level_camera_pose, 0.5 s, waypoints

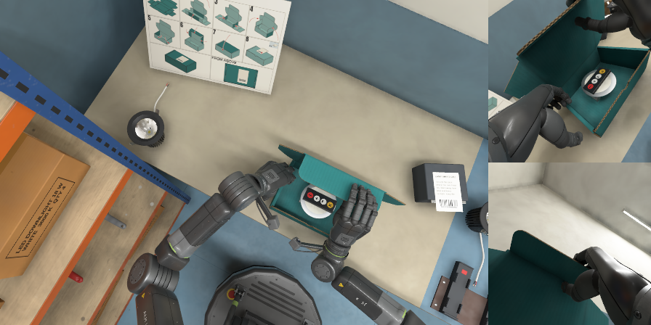R 276 782 111, 32 -4 95, -2 -100 -4, 19, tips 15 32 124, 21 66 124, 5 66 125, -13 65 121, -28 67 109. L 103 909 133, 10 99 -10, -78 2 -62, 63, tips 15 -8 124, 21 -86 125, 4 -87 125, -12 -87 122, -28 -88 109. Base. Camera 1762, 1 97 22, 100 -1 0
R569695278532496595498400496019t500500500i500500500m500500500r500500500l500500500 L526727283510599490422502438063t500500500i500500500m500500500r500500500l500500500 B500500500

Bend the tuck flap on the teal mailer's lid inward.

R569698277532503595501400503039t500487500i500509501m499511500r501511500l502514497 L526728283509599489422500438066m499495502l500501500
